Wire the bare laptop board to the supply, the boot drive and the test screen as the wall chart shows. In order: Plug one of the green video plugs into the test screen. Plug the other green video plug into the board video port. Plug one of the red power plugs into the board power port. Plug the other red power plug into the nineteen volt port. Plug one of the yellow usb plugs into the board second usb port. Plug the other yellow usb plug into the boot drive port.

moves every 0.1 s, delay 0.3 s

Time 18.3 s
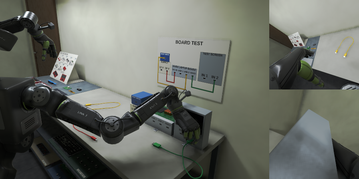C518 R562616433512599506556498417014t512531624i525559625m506562625r490540561l480538555e479593414 L381540520500600500486500401096t515512623i521394624m504394625r487393622l472396602e303512507

R497498498
R497498498
hold
R499498500
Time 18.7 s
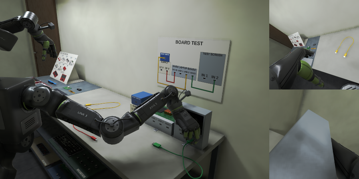C518 R562616433512599506557498418015t513531624i525559625m506562625r490540561l480538555e479594414 L381540521500600500486500401096t515512623i521394624m504394625r487393622l472396602e303513507

hold
R500498501
R501498502
R502498503
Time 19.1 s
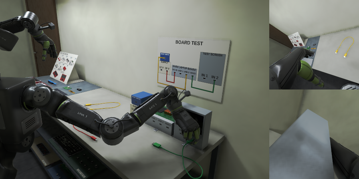C518 R562616433512599506557498418015t513531624i525559625m506562625r490540561l480538555e478594413 L381540521500600500486500401096t515512623i521394624m504394625r487393622l472396602e303513507

R502499504
R502499505
R501499505
R501499505
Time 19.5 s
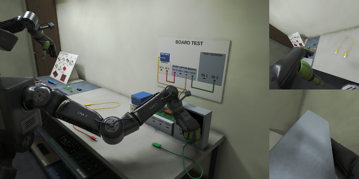C518 R563616433512599506557498418014t512531624i525559625m506562625r490540561l480538555e479594413 L381540521500600500486500401096t515512623i521394624m504394625r487393622l472396602e303512507

hold
hold
hold
Rt505518495i497492498m500493498r500500504l499501504
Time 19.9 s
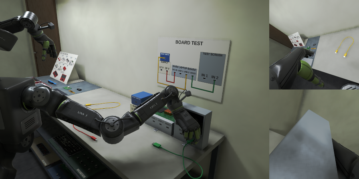C518 R563616433512599506556498417014t512531624i525559625m506562625r490540561l480538555e479593414 L381540520500600500486500401096t515512623i521394624m504394625r487393622l472396602e303512507

Rt507534486i496484494m500486494r500501502l499501502
Rt509547475i495477489m499479489r500501499l500501500
Rt510546475i495476488m499478488l501501497
Rt510545475i496475488m499477488r500500497
Rr500500497l500501498
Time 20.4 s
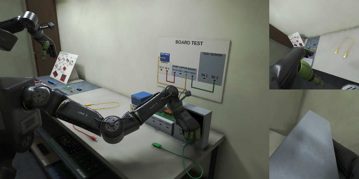C518 R563616433512599506556498417015t511532624i524560626m506563625r490540563l478539557e479593414 L381540520500600500486500401096t515512623i521394624m504394625r487393622l472396602e303512507

Rl501498500
hold
R500498504500499500500
Rt512545475
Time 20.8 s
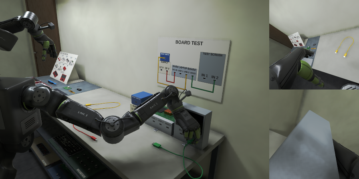C518 R563616433512599506556498417014t510533624i522560626m509563625r491541559l479540554e479593414 L381540520500600500486500401096t515512623i521394624m504394625r487393622l472396602e303512507

R499499503
hold
hold
hold
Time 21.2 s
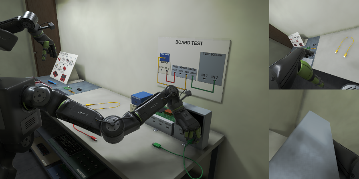C518 R563616433512599506557498418013t510533624i522560626m510563625r491541559l480538554e479593414 L381540520500600500486500401096t515512623i521394624m504394625r487393622l472396602e303512507

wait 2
R500499505
R501499506
R502499507
R503499509
R503499510
R504500511
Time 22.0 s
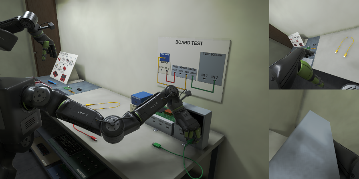C518 R563616434512599506556498417013t510533624i522560626m510563625r491541559l480538554e479593414 L381540520500600500486500401096t515512623i521394624m504394625r487393622l472396602e303512507

R504500512
R504499512
hold
hold
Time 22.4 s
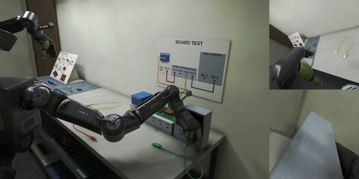C518 R564616434512599505556498417013t507534623i522560626m510564625r491541559l480538554e480592416 L381540520500600500485500401096t515512623i521394624m504394625r487393622l472396602e303513507

R501498506
R500498503
R498497500
R497497498
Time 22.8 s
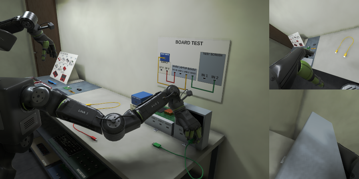C518 R564616435512599506556498417013t507534623i522560626m510564625r491541559l480538554e480591416 L380540520500600500485500401096t515512623i521394624m504394625r487393622l472396602e303513507

R498497498
hold
hold
hold
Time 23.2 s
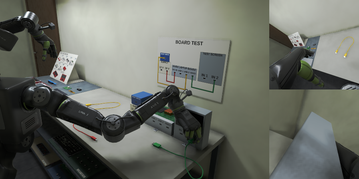C518 R564616434512599506557498418013t509534624i522560626m510563625r491541559l480538554e480593415 L381540521500600500486500401096t515512623i521394624m504394625r487393622l472396602e303513507

R498498500t510535484i498481492m496482492l499500500
Rt503513497i499493498m499494498l499500500
Rt500499500i500501500m500501500l501500500
Rt500497500i499503500m500503500l501500500
Rt500496499i499505500m500505500
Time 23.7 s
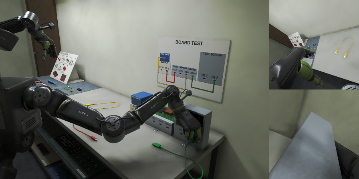C518 R564616434512599506557498418013t509533624i522560626m511563625r491541559l479538554e480593415 L381540521500600500486500401096t515512623i521394624m504394625r487393622l472396602e303512507

Rt503493500i500508500m499504500r500500502l500500503
Rt505494500i501506500m497502500
Rt504498501i501503500r499501504
Ri501501500r499500504
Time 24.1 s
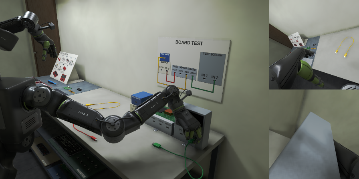C518 R564616434512599506557498418020t509529624i522563626m511566625r491541559l479538554e479593415 L381540521500600500486500401096t515512623i521394624m504394625r487393622l472396602e303512507

Rt501502500m498499500r499501503l500501501
R499497500t501501500r500500502
R496490498r500500502l500501501
R492482494t501500500l500500501e499496495
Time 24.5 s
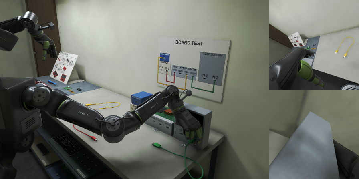C518 R564616433512599506557498418029t514525625i523568626m508569626r490541563l479538557e479593415 L381540521500600500486500401096t515512623i521394624m504394625r487393622l472396602e303512507

R485476487l500500501
R478473481r500499501l500500501
R473473476
R471473473
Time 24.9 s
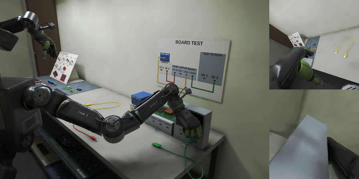C518 R563612432512599506557498418027t514526625i523568626m506568626r490541565l479539558e479593414 L381540521500600500486500401096t515512623i521394624m504394625r487393622l472396602e303512507

R473478476e491503482
R478483480e490488472
R481484483e489477467
R484485487e489478472
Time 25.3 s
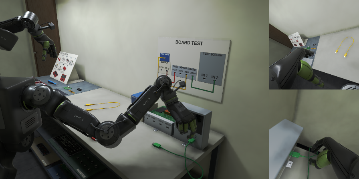C518 R552601422512599507557498418027t515526625i523568626m506568626r490540566l478539559e476596407 L381540521500600500486500401096t515512623i521394624m504394625r487393622l472396602e303512507

R488489492e492485482
Re496493492
R499498500
hold
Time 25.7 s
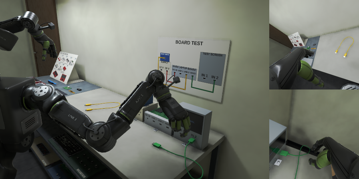C518 R544595415512599506557498418027t515526625i523568626m506568626r490540566l478539559e471589395 L381540521500600500486500401096t515512623i521394624m504394625r487393622l472396602e303512507

hold
B500500497
B500502488
B499503474
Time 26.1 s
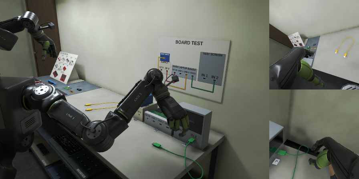C518 R543594414512599507557499418027t515526625i523568626m506568626r490540566l478539559e470587393 L381540521500600500486500401096t515512623i521394624m504394625r487393622l472396602e303512507

B499505459
B499507447
B498508438
B498508432
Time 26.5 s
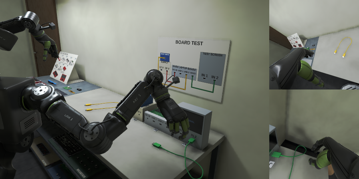C518 R541594407512599506554498416027t515526625i523568626m506568626r490540566l478539559e467587388 L383540520500600500482500402096t515512623i521394624m504394625r487393622l472396602e305512509

B498509428
B498509428
B499509430
B499508436
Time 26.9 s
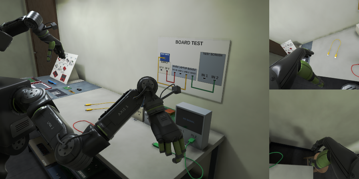C518 R529594373513599504538499408027t515526625i523568626m506568626r490540566l478539559e453587368 L394540512500600500464500407096t515512623i521394624m504394625r487393622l472396602e315512516

B499507445
R500499502 B499505457
B499504470
B499502485
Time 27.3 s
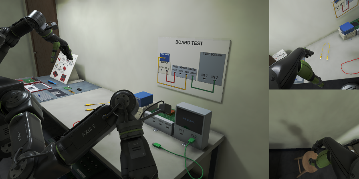C518 R508594337513599501518499402027t515526625i523568626m506568626r490540566l478539559e433587348 L405540501500600500446500416096t515512623i521394624m504394625r487393622l472396602e329512522

hold
hold
hold
hold
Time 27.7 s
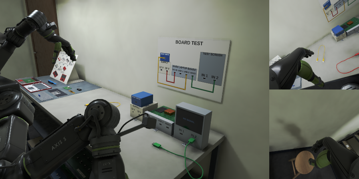C518 R496594322513599500508499400027t515526625i523568626m506568626r490540566l478539559e422587341 L410540496500600500438500422096t515512623i521394624m504394625r487393622l472396602e336512523

hold
R500499503500499500500t500499500m500501500
R502500510500495500500t500497500i500503500m500504500e501506502
R504502519500490500500e504513505
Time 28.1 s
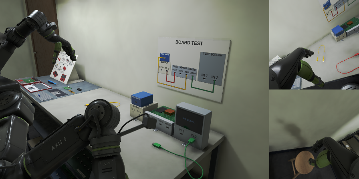C518 R496594322513599500509499400027t515526625i523568626m506568626r490540566l478539559e422587341 L410540496500600500438500422096t515512623i521394624m504394625r487393622l472396602e336512524

R507504528500484500500m500502500e504518507
R509505536500479500500t500499500e504516507
R511506544500474500500
R512507549500471501500
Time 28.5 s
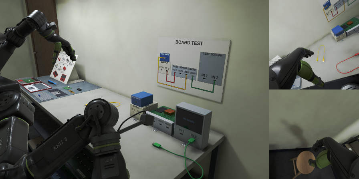C518 R497595328513599501519499402033t515523625i523571626m506571626r490540566l478539559e423590342 L410540496500600500438500422096t515512623i521394624m504394625r487393622l472396602e336512524

R513507551500470501500
R514507551501470500500e502504502
R514508552501469500500e503502502
R513508551501469500500e505501503
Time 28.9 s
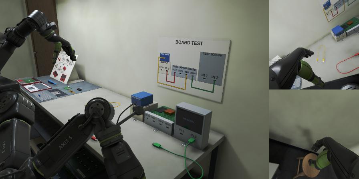C518 R502598347511599505556498417033t515523625i523571626m506571626r490540566l478539559e424596344 L410540496500600500438500422096t515512623i521394624m504394625r487393622l472396602e336512524

R513507551501469500500e508500504
R514507552500469500500e511498505
R514507552500470500500e514494506
R514507551501470500500
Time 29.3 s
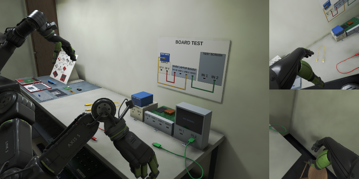C518 R508602369507599510587499450033t515523625i523571626m506571626r490540566l478539559e426597345 L410540496500600500438500422096t515512623i521394624m504394625r487393622l472396602e336512523

R514508551501469500500
R513508551501469500500
R513507552501470500500
R514507552500470500500e524479512
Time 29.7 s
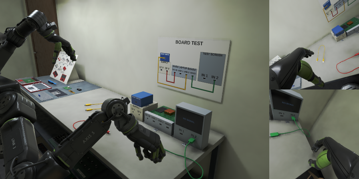C518 R514606391501599512600500494033t515523625i523571626m506571626r490540566l478539559e432595348 L410540496500600500438500422096t515512623i521394624m504394625r487393622l472396602e336512523

R514507551500470499500
R513508549501471500500
R512506544501474500500
R510505537501478499500
